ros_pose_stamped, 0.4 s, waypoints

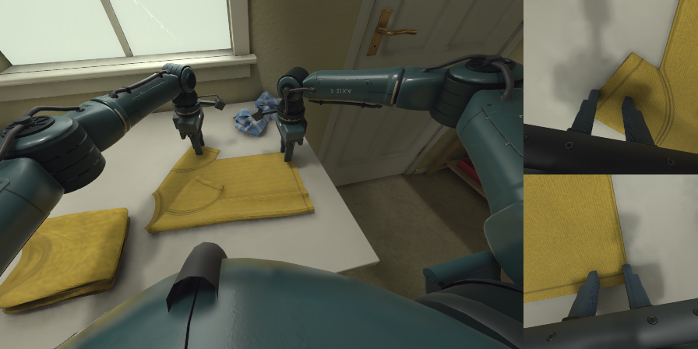R 528 -197 815, -1 0 -100, 100 -5 -1, 32. L 620 56 815, -1 0 -100, -98 18 1, 32. Base. Head -14 49. Camera 105 -19 1229, 64 -16 -75, -24 -97 0
right_pose: {position: {x: 0.5276, y: -0.1971, z: 0.8147}, orientation: {x: -0.725, y: -0.688, z: 0.003, w: 0.002}}
right_gripper: {position: 0.0317}
left_pose: {position: {x: 0.6196, y: 0.0563, z: 0.8153}, orientation: {x: 0.642, y: -0.767, z: -0.002, w: 0.004}}
left_gripper: {position: 0.0320}
base: {forward: 0.0000, left: 0.0000, turn_left: 0.000}
head: {pan: -0.239, tilt: 0.847}

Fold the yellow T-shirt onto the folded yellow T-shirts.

right_pose: {position: {x: 0.5275, y: -0.1971, z: 0.8103}, orientation: {x: -0.725, y: -0.688, z: 0.003, w: 0.002}}
left_pose: {position: {x: 0.6196, y: 0.0562, z: 0.8099}, orientation: {x: 0.644, y: -0.765, z: 0.000, w: 0.003}}
base: {forward: -0.0001, left: 0.0000, turn_left: 0.000}
